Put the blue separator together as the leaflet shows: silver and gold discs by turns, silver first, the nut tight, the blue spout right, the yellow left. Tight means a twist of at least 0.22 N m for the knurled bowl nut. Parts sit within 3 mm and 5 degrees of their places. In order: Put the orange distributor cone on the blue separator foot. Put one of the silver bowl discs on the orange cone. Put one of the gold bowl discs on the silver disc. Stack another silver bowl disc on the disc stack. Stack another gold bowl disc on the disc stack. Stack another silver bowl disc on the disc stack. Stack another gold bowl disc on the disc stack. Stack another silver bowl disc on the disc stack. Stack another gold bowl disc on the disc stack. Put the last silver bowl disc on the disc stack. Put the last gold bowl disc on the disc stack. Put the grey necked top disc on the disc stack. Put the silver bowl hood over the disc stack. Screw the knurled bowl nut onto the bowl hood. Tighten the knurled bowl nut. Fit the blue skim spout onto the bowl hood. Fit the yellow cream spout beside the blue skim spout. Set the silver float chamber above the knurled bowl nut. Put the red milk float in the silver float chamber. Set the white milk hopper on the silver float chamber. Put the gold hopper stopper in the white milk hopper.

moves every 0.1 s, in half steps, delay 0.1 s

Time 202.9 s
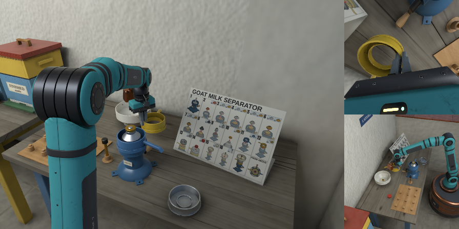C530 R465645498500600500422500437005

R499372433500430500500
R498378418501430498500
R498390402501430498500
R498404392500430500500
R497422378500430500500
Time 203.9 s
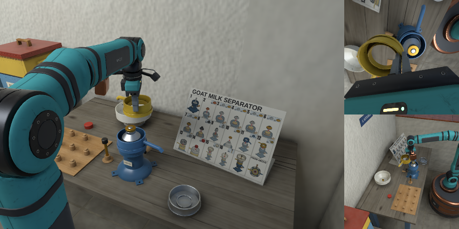C530 R464610457500600500512500401005

R496518402500460500500
R498524430500476500500
R498520461
hold
hold
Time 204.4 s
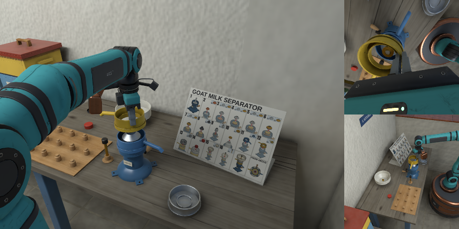C530 R463614441500600500535499406005

hold
hold
R501512498
R501528498
R501542498
R499546497
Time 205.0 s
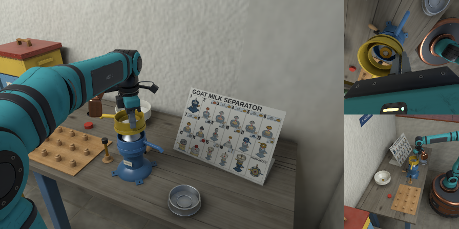C530 R463617441500600499534499406005

R499540497504500501500
R499530497
R499522497
R499518497
R500512500
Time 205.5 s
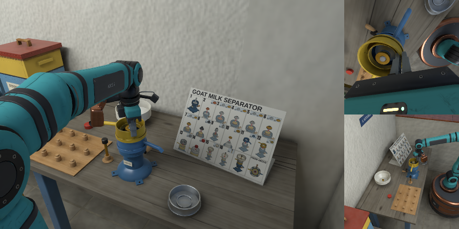C530 R463625440500600500534500406005

hold
hold
R499496497
hold
hold
R499498497500500500510
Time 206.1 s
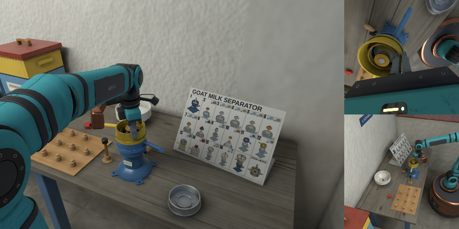C530 R463627441500600500534500406005

R501498498500500500509
hold
hold
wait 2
R498478499
R501458498
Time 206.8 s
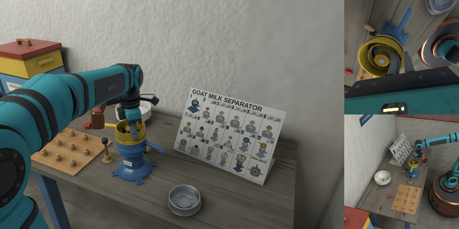C530 R463627441500600500534500406014

R509446493
R526452484
R550476470
R574502460500500500507
R593530451
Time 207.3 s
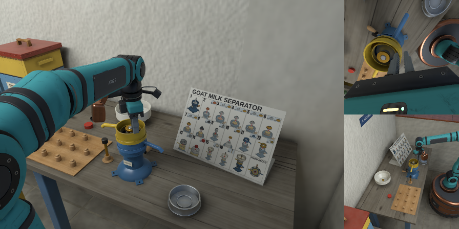C530 R468619438500600500534500406014

R601548445
R601564445
R599572447
R593582449
R588590451
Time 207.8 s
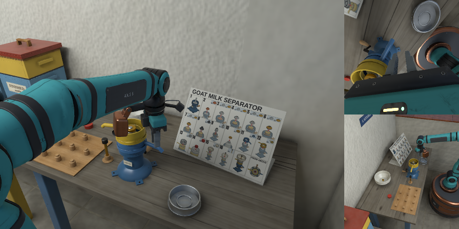C530 R486629429499600501535501406021

R580598456
R571604461
R555606470
R539602477
R520584487
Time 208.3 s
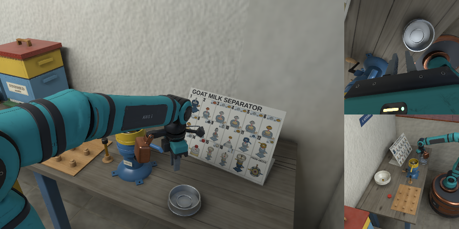C530 R502649421499600501534501406021

R509564493
R501538496
hold
hold
hold
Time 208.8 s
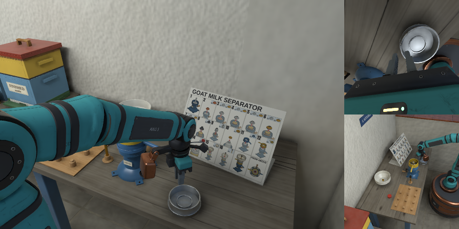C530 R505661420500600500534500406021

hold
hold
R498514499
R498530499
R498544499
R498546499
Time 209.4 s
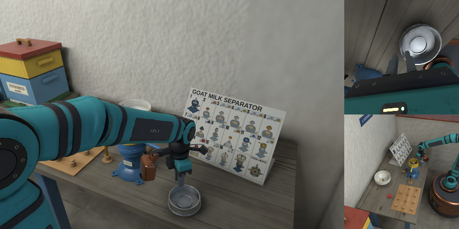C530 R505665420500600500534500406021

R498542499
R497538497
R499524497
R498512499
hold
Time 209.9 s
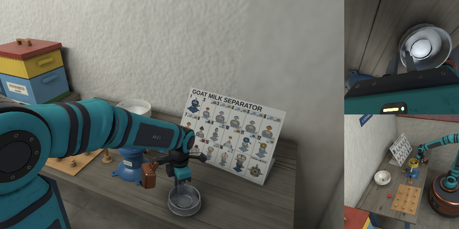C530 R505673420500600500534500406021

hold
hold
R501498498500500500480
hold
hold
R498498499
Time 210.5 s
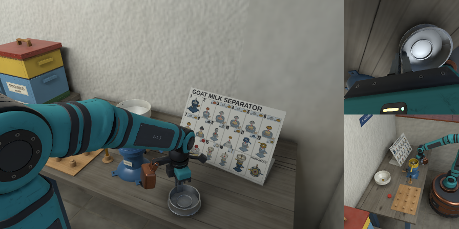C530 R505673420500600500534500406005

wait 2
R498476499
R498450499
R497414501
R494388504
R487372510
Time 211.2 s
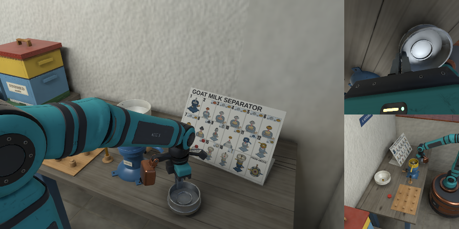C530 R504665420500600501534501406005

R481366516
R471366525
R461370532
R453376542
R443384551
